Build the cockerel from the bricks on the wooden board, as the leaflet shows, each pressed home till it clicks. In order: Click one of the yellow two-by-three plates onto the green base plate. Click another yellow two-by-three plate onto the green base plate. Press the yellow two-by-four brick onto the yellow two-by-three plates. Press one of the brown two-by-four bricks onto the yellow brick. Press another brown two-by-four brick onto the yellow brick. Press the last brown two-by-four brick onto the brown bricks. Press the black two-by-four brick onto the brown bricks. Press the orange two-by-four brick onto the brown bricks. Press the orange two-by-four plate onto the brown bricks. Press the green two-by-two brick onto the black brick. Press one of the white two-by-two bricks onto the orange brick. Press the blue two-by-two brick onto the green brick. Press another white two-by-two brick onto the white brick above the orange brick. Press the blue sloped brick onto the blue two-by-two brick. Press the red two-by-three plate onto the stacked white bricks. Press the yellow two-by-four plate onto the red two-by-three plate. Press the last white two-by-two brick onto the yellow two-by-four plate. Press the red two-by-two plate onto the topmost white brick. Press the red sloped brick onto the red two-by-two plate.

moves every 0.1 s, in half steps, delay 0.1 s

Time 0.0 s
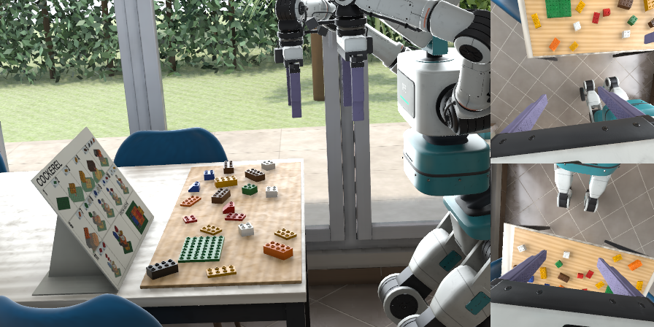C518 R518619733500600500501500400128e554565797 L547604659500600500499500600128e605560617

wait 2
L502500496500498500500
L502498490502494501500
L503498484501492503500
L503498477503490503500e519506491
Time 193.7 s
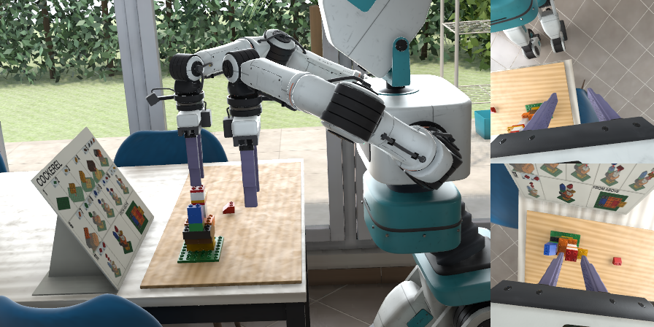C518 R455639662500600500507500600044e507575716 L487630601500600500493500400076e530573540

R527520594500496500500
R530542598
R528556597501496498500
R526560596501496498500
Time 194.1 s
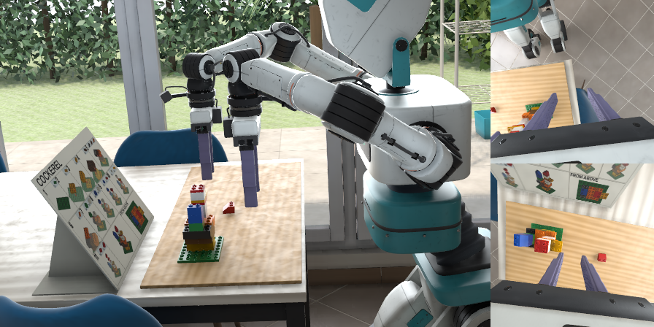C518 R461644683499600500504500600044e512573735 L487630601500600500493500400076e530574540

R527564594
R527564590500496500500
R525564583e534526563
R521564572501498498500
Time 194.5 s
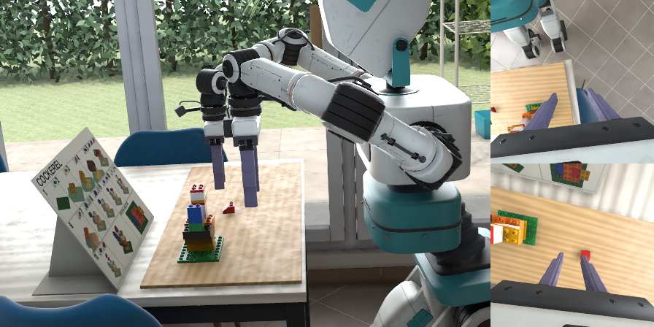C518 R467661706500600499501501600044e521581758 L487630601500600500493500400076e530574540

R514556549
R510546528500498500500
R505528513
R500512504502500501500
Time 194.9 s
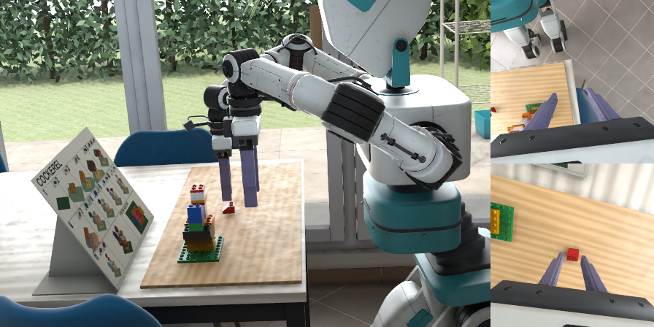C518 R470671713500600499500501600044e524586763 L487630601500600500493500400076e530574540

hold
hold
R500500500
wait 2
R500514500
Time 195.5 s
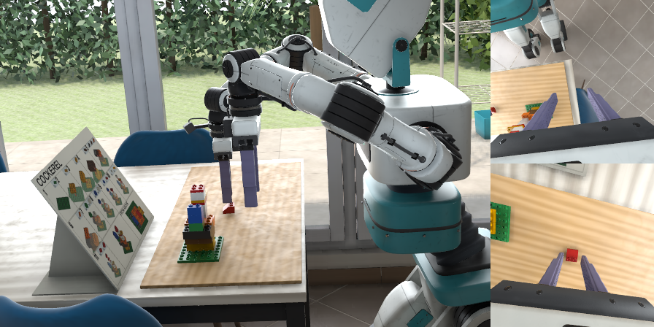C518 R469671713500600500500500600044e523586763 L487630601500600500493500400076e530574540

R502528501
R502534501
R501530498
R501520498e496518505
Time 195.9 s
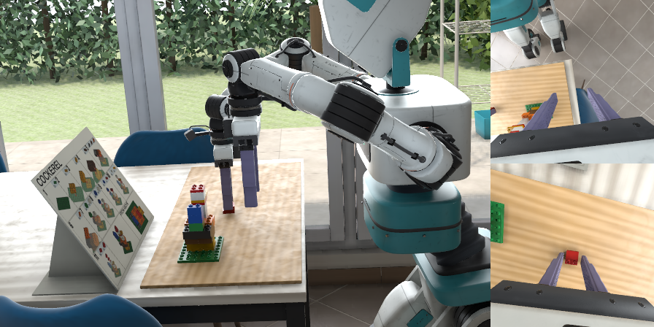C518 R470678713500600500500500600044e522588763 L487630601500600500493500400076e530574540

R500508500e499520508
hold
hold
hold
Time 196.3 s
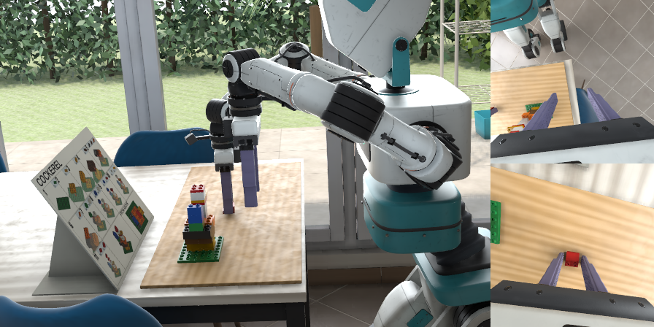C518 R470679713500600500500500600044e522591764 L487630601500600500493500400076e530573540

R500500500500500500460
R500500500500500500460
R500500500500500500460
hold
R500500500500500500490
R500500500500500500490
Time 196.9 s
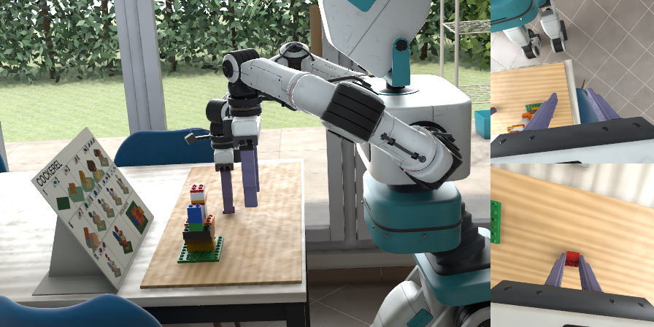C518 R470679713500600500500500600031e522591764 L487630601500600500493500400076e530574540

R500490500500500500490
R500474500
R497456488500490500500
R489440469500472500500
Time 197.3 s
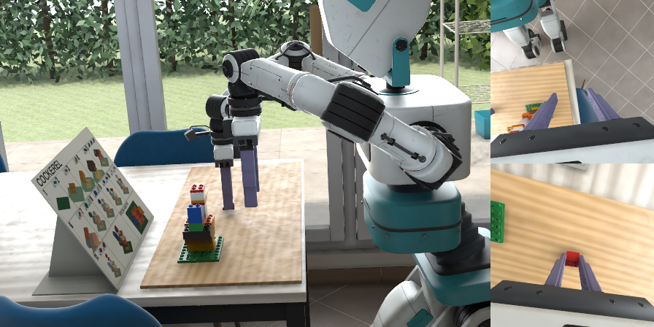C518 R470675713500600500499500600031e522590764 L487630601500600500493500400076e530574540

R483432447501454498500
R478428430501440498500
R474426419500432500500
R473426416500428500500e467472434
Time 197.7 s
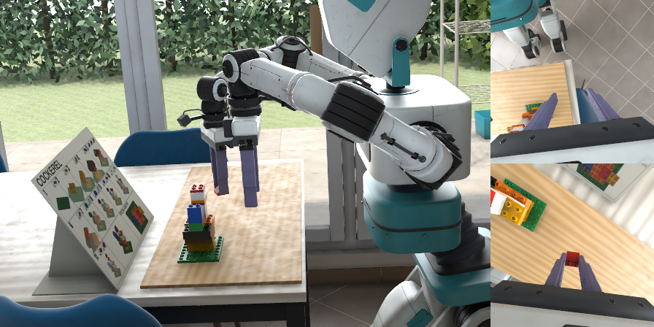C518 R465657698500600500455500589031e516584753 L487630601500600500493500400076e530573540

R475428415500426500500e468474427
R474428415500426500500e470480424
R474434415498426499500e472486418
R474444415498426499500
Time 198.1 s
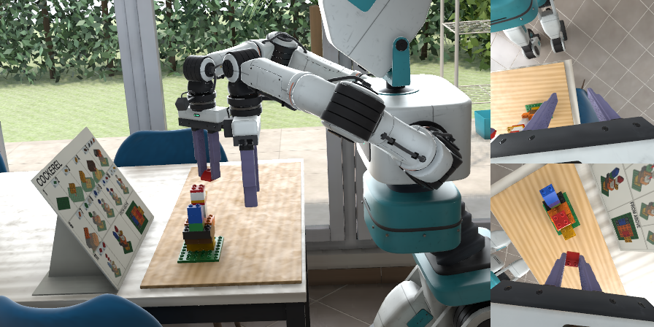C518 R460643681501600500418500557031e510579740 L487630601500600500493500400076e530573540

R477460423499432502500
R480482435499442502500
R485504454499460502500
R492520479499480502500
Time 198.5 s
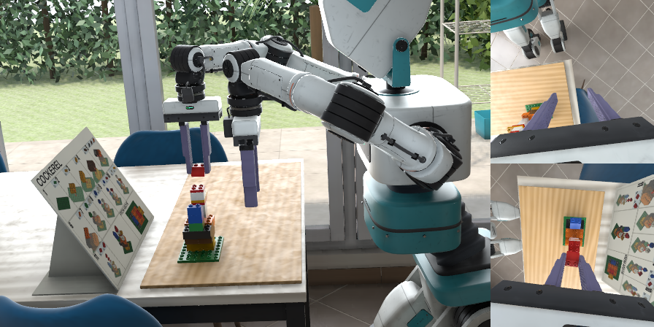C518 R456636665501600500401501512031e505579722 L487630601500600500493500400076e530574540

R496520494
R498512499
R500506500500500500500
hold
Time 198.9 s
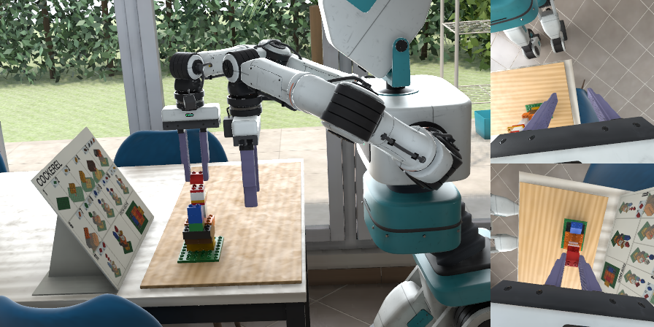C518 R455639663500600500400500507031e504581720 L487630601500600500493500400076e530574540

hold
hold
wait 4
R499500491
R498502484
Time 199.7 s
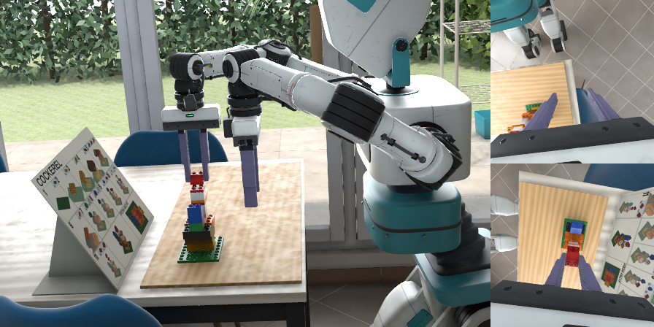C518 R455639663500600500400500507031e504581719 L487630601500600500493500400076e530574540

R499504487
R499504493
hold
R500502500
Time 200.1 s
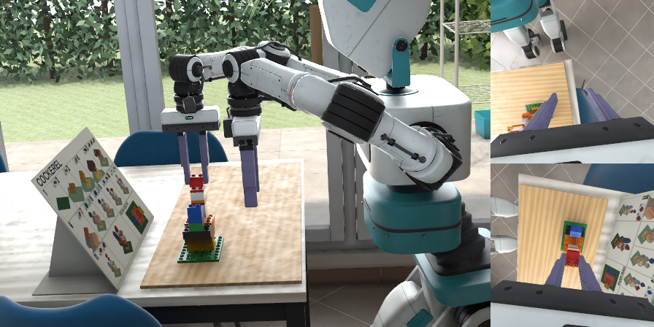C518 R455640661500600500400500507031e504582717 L487630601500600500493500400076e530574540

R500502500
R500504500
R500504500
R500506500
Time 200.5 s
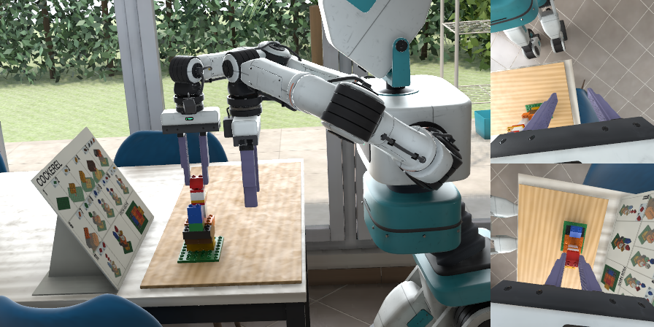C518 R455641661500600500400500507031e504582717 L487630601500600500493500400076e530574540

R500506500
R500508500
R500512500501500498500
R500516500
R501518498
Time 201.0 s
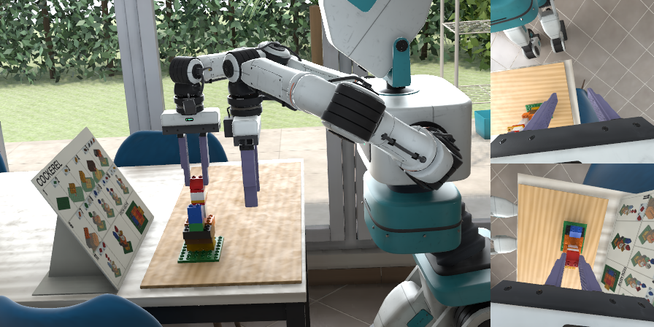C518 R455641661500600500400500507031e503582717 L487630601500600500493500400076e530574540

R501520498
hold
hold
R500508500
R500502500
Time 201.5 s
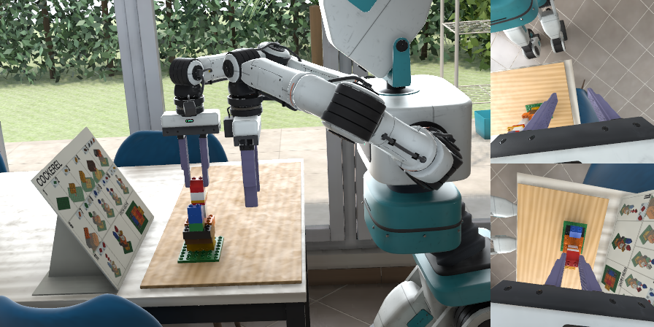C518 R455642661500600500400500507031e503582717 L487630601500600500493500400076e530574540

R500502500500500500500
hold
hold
hold
R500502500500500500539
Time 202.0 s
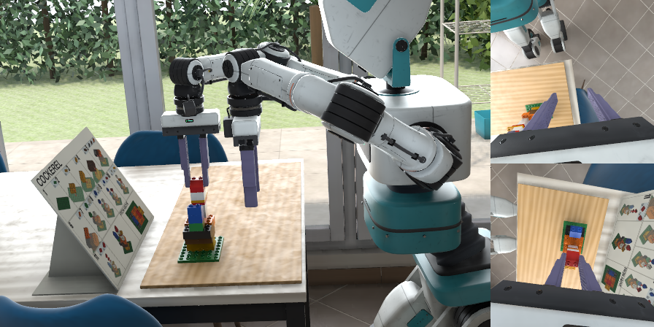C518 R455642661500600500400500507031e503582718 L487630601500600500493500400076e530574540

hold
hold
hold
hold
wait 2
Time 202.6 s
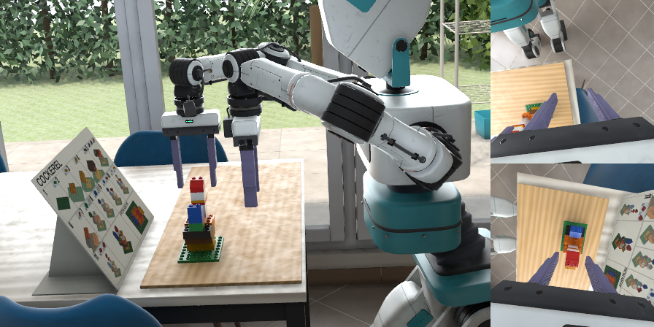C518 R455642661500600500400500507070e503583718 L487630601500600500493500400076e530574540

hold
R500486500
R500462500
R500436511
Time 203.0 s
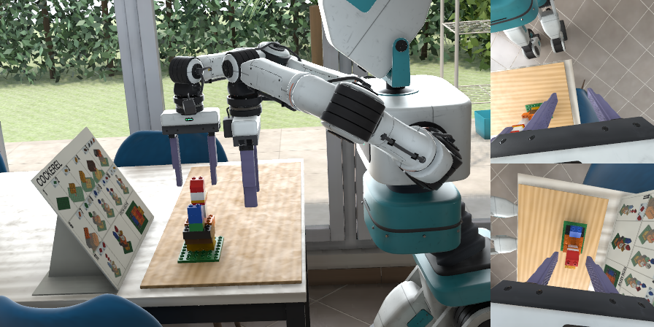C518 R455638661500600500400500507070e504581717 L487630601500600500493500400076e530574540

R499418532
R500416550
R502424557
R503440549
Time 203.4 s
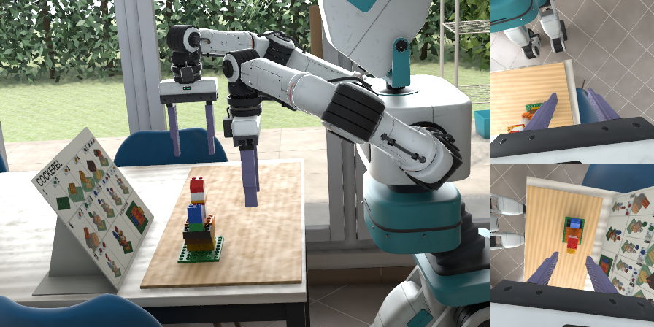C518 R455621670500600500400500507070e508575720 L487630601500600500493500400076e530574540

R501458538
R499478522
R499492508
hold
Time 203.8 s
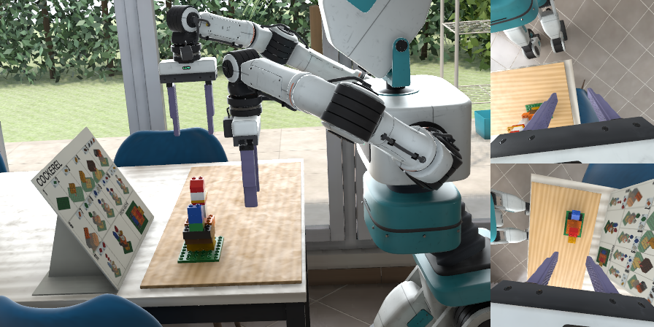C518 R455614676500600500400500507070e509572721 L487630601500600500493500400076e530574540

hold
hold
R500500500
hold
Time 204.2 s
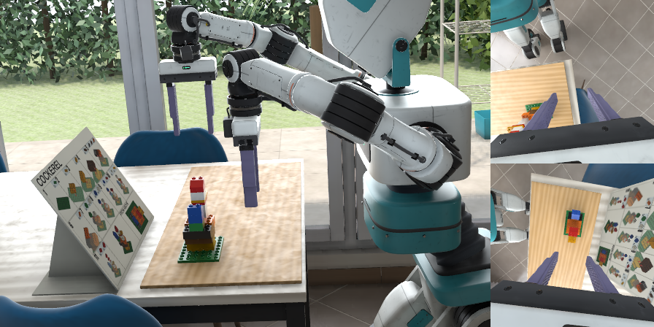C518 R455614676500600500400500507070e509572721 L487630601500600500493500400076e530574540

hold
hold
hold
hold
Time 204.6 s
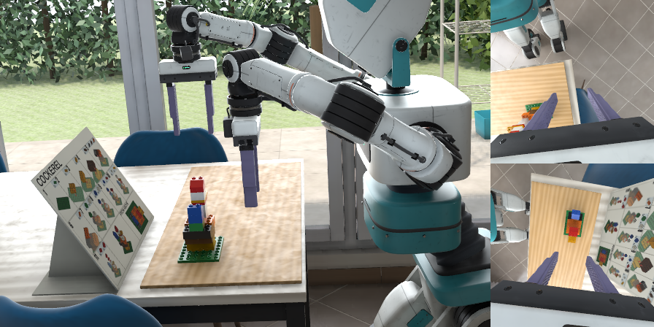C518 R455614676500600500400500507070e509572721 L487630601500600500493500400076e530574540

done
